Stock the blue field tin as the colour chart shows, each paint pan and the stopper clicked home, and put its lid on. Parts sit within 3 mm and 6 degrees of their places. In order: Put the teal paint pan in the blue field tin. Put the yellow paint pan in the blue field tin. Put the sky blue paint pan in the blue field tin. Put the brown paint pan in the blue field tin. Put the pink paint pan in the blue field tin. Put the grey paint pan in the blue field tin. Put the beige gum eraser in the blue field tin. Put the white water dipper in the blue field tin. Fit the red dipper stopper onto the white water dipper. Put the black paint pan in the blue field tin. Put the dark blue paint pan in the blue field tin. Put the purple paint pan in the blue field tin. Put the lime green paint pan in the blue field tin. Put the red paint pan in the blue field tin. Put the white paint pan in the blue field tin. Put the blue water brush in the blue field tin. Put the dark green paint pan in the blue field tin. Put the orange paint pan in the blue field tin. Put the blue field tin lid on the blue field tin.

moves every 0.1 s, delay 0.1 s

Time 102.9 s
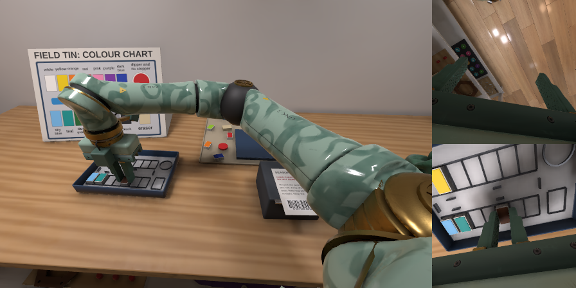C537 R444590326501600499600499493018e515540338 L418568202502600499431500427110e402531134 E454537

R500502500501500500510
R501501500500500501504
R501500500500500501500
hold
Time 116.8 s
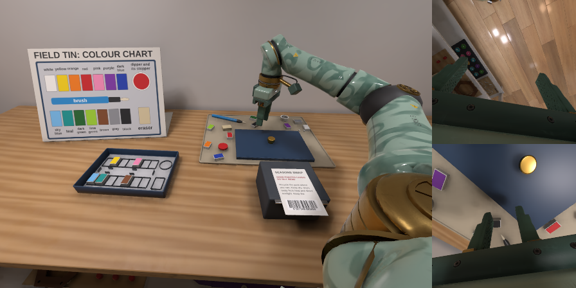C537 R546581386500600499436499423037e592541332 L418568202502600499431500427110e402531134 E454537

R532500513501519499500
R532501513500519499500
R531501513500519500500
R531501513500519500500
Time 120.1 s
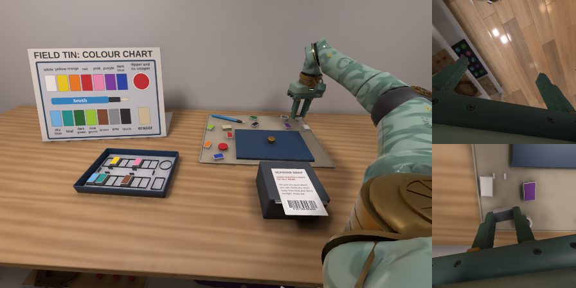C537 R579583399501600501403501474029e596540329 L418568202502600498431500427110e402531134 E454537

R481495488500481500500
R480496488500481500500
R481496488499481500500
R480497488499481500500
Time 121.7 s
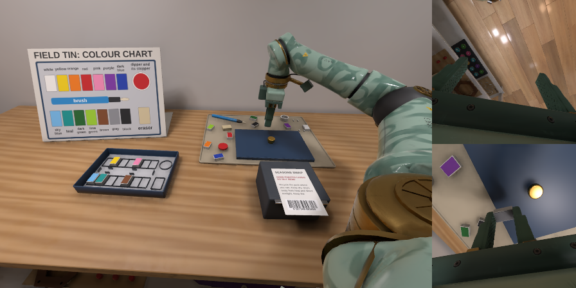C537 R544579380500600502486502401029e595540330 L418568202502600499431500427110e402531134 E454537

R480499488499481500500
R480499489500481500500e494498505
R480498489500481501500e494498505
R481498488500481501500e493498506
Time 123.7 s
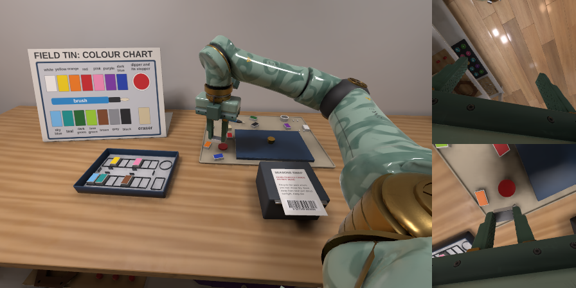C537 R500578355500600500597500475029e570540342 L418568202502600499431500427110e402531134 E454537

R481500489500481500500
R480500489500481500500e483496504
R480500488500480500500e484493503
R480499488500480501500e483496503
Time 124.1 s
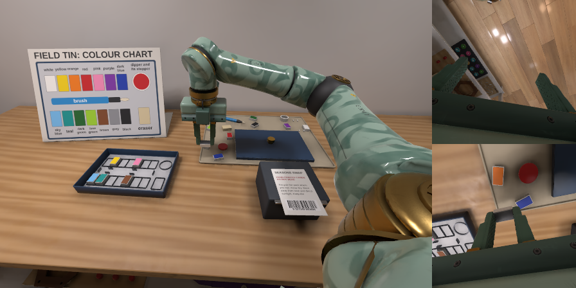C537 R492579350500600499600500504029e563539344 L417568202502600499431500427110e402531134 E454537

R481499488500481501500
R481500489500481500500
R480500489500481500500
R480500488500481500500
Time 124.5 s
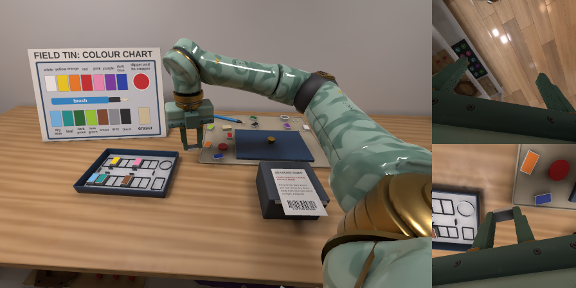C537 R483579345500600499595500533029e555538345 L418568202502600499431500427110e402531134 E454537

R481500488501481501500
R481500488501481501500
R480500488500481500500
R480500489500481500500
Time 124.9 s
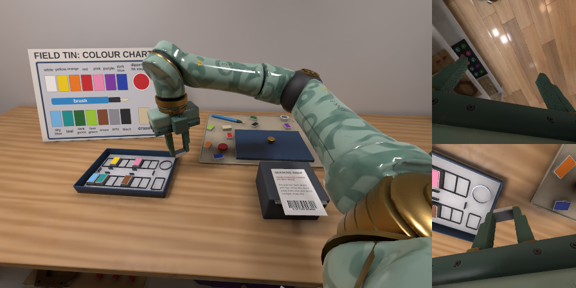C537 R475579340500600500581500558029e546536345 L418568202502600499431500427110e402531134 E454537

R480501489500481500500
R481501488500481500500
R481500488500481501500
R480500488500480501500
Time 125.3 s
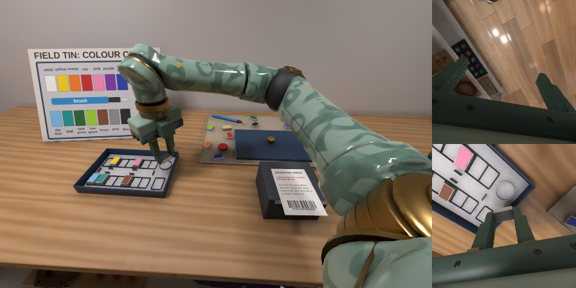C537 R466580335501600499561500579029e537535344 L418568202502600498431500427110e402531134 E454537

R480501489500480500500
R480501489501481500500
R481502488501481501500
R481502488500481501500
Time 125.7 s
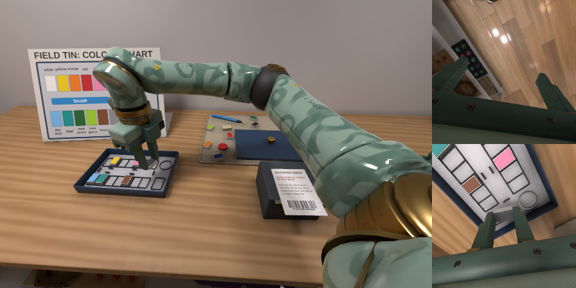C537 R457581331501600500535500593029e528534342 L418568202502600498431500427110e402531134 E454537

R482503489500482500500
R483503490500483500500
R487503492500486501500
R492503495500491501500
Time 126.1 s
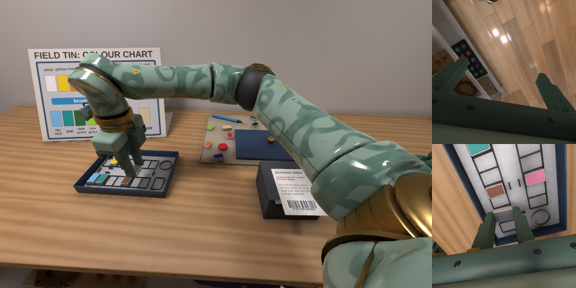C537 R450582326501600500511500599029e521533340 L418568202502600499431500427110e402531134 E454537

R497502498500496500500
hold
hold
hold
R500508500
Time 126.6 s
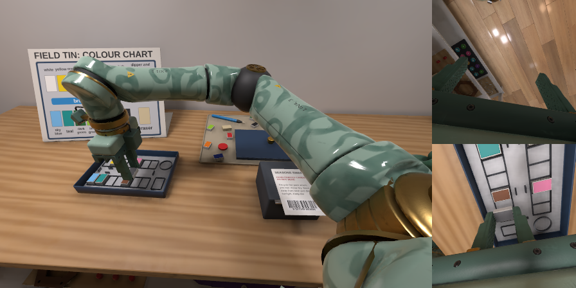C537 R449583326501600500507500600029e520533340 L418568202502600499431500427110e402531134 E454537

R499517501501499500500
R499516501
R500510500500500500500
R501506499
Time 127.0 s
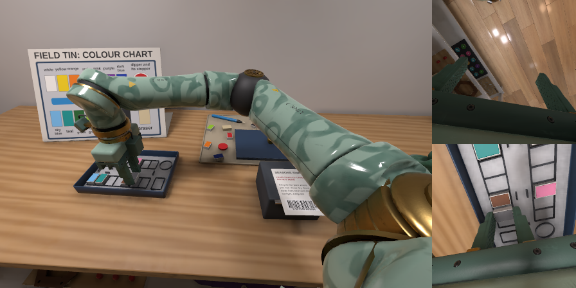C537 R449588326501600501506499600029e520536340 L418568202502600499431500427110e402531134 E454537

R502504499
R501505499
R500507500
R500509500
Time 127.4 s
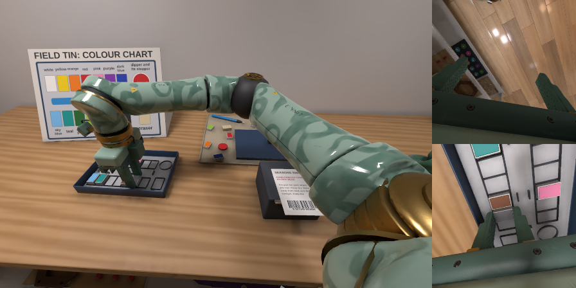C537 R449590326501600500507500600029e520538340 L417568202502600499431500427110e402531134 E454537

hold
R500503500
R500497500
R500495500
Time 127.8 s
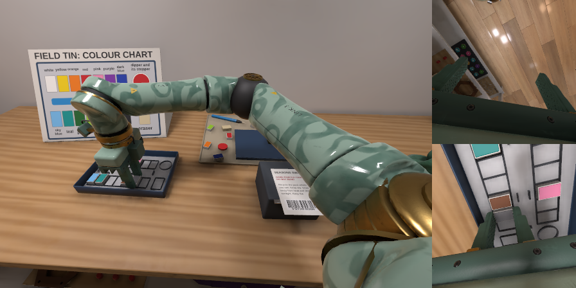C537 R449590326501600500507500600029e520537340 L418568202502600498431500427110e402531134 E454537

hold
hold
hold
hold
R500500500
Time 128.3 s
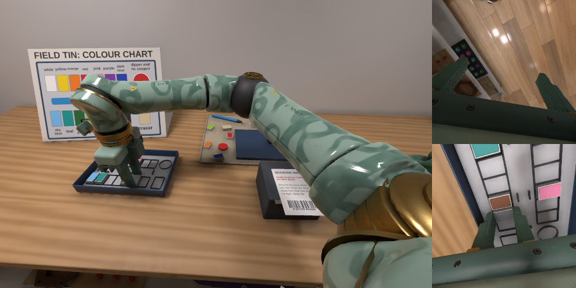C537 R449590326501600500507500600029e520537340 L418568202502600499431500427110e402531134 E454537

R500502499501500500510
R501501499501500500504
R501498499
R501491500
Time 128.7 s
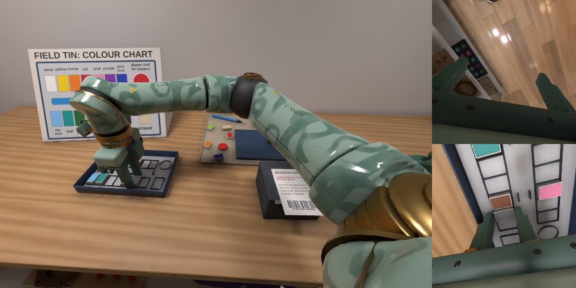C537 R449590326501600501507499600033e520537340 L418568202502600499431500427110e402531134 E454537

R501484501500500500508
R505483504500503500500
R510486509500507500500
R518489518500512500500
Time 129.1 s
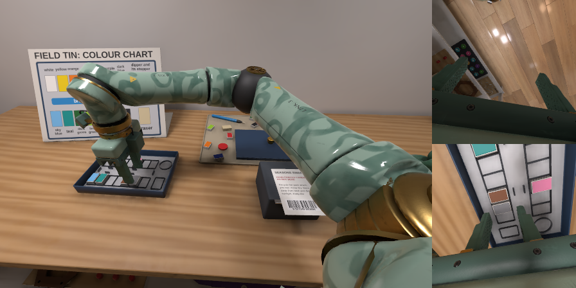C537 R451584328501600501512499599041e522533340 L418568202502600499431500427110e402531134 E454537

R526492525500515500500
R530494529500517500500
R531495531500518500500
R531496531500518500500
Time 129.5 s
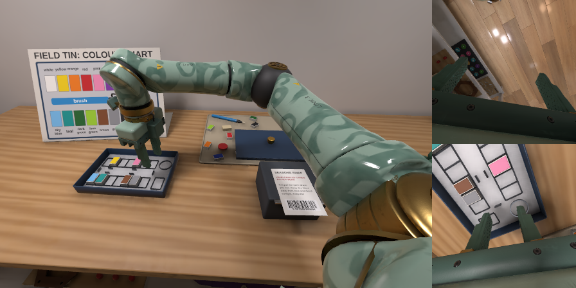C537 R463581340501600500536500593041e535533344 L418568202502600499431500427110e402531134 E454537

R532497531500518500500
R532498531500518500500
R531499531500518500500
R531500530501518500500
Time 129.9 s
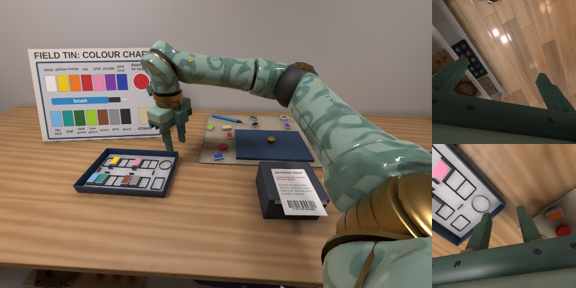C537 R476580354500600500559500580041e548534345 L418568202502600499431500427110e402531134 E454537

R532500531501519499500
R532499531500518499500
R531500531500518500500
R531501532500518500500
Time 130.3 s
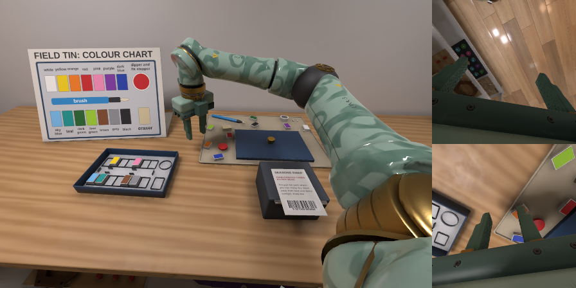C537 R490580367501600500579499561041e558534344 L418568202502600499431500427110e402531134 E454537

R531501531501518500500
R531502531501518500500
R531502531500518500500
R530504529500518499500
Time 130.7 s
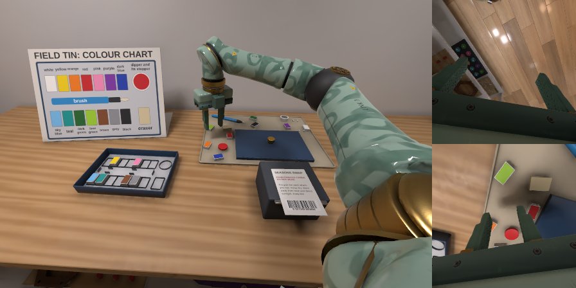C537 R503581381500600500593500537041e564535343 L418568202502600499431500427110e402531134 E454537

R528505527501516499500
R521505520501512500500
R513505513500508500500
R506503506500504500500
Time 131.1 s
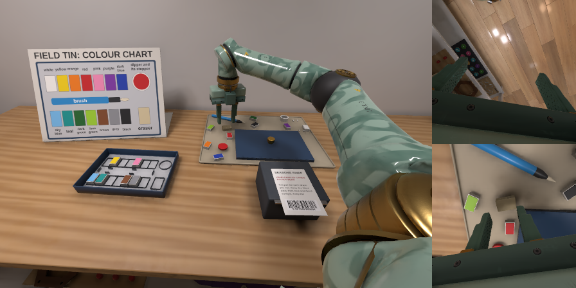C537 R512584390501600500598499519041e567537343 L418568202502600499431500427110e402531134 E454537

hold
hold
hold
R499507500
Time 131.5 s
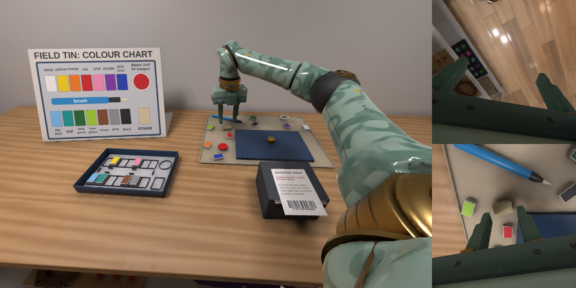C537 R513584391501600500598499518041e567537343 L418568202502600499431500427110e402531134 E454537

R499514500501501500500
R499515500
R500510500
R500505500
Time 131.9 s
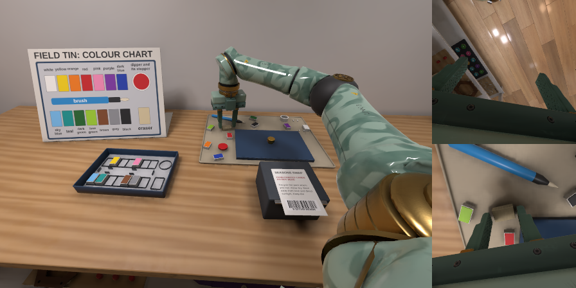C537 R512590391501600501599499517041e567539343 L418568202502600499431500427110e402531134 E454537

hold
hold
R501500499500500500460
hold
hold
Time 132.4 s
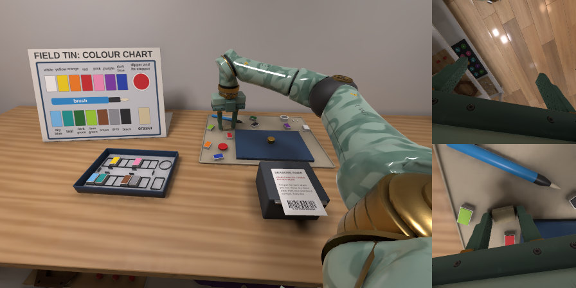C537 R512590391501600501599499517033e567539343 L418568202502600499431500427110e402531134 E454537

hold
R500498500
R500491500
R500484498500499500500
R496481493500495500500
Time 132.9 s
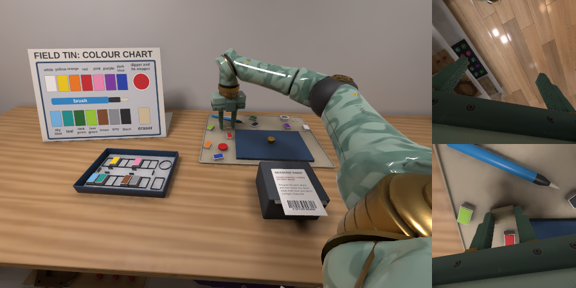C537 R512588391501600501598499517033e567538343 L418568202502600498431500427110e402531134 E454537

R490484486500490500500
R484487478500486500500
R480489472500483500500
R478491469500482500500
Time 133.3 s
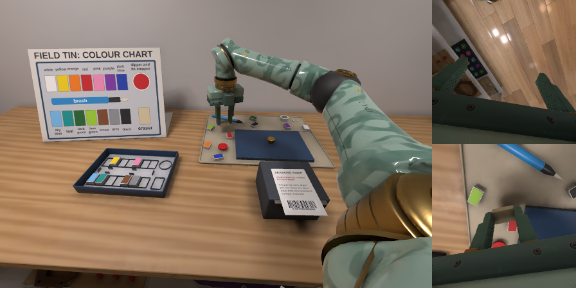C537 R507582384501600502594499533033e567536343 L418568202502600498431500427110e402531134 E454537

R477494468499482500500
R477495468499482500500
R477496468499483500500
R477497468500483500500
